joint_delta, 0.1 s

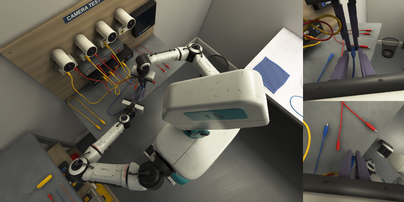R joints 75 25 -73 99 79 -102 -46, 446 -86 79, 0 0 -100, -89 -45 0, 11. L joints 68 44 -104 120 -12 -18 -101, 431 -57 73, 41 -84 -35, -90 -44 0, 28. Torso joints 342. Base. Camera 107 223 1038, 22 -27 -94, -69 -72 4

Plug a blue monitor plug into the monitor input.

R500500500500500500500489 L501500500500501500500473 B500500500
